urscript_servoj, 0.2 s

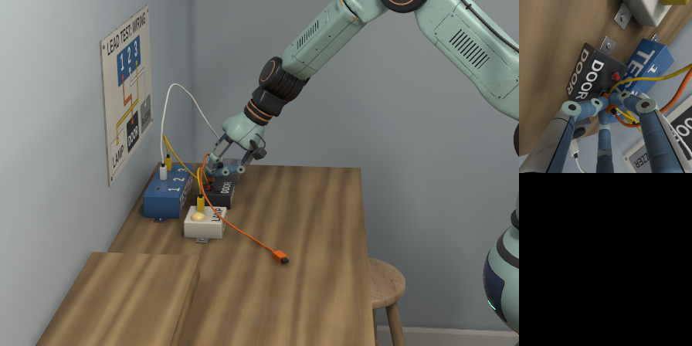R joints 25 34 93 55 21 -71, 606 -232 914, 56 0 -83, 83 -2 56, 7, tips 0 -4 145, 13 7 146, -14 6 145. Torso joints 249. Base. Camera 384 1512 1557, 7 -94 -34, -100 -7 0
servoj([0.4420, 0.5978, 1.6280, 0.9590, 0.3593, -1.2433])
rq_move(243)
set_thumb([0.000, -0.004, 0.145])
set_index([0.013, 0.007, 0.146])
set_middle([-0.014, 0.006, 0.145])
set_torso([0.249])
set_base([0.000, 0.000, 0.0000])

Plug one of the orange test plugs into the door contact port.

servoj([0.4394, 0.6097, 1.6251, 0.9680, 0.3548, -1.2529])
rq_move(255)
set_thumb([0.000, 0.001, 0.142])
set_index([-0.008, 0.000, 0.134])
set_middle([0.007, -0.001, 0.133])
set_base([0.000, 0.000, 0.0001])
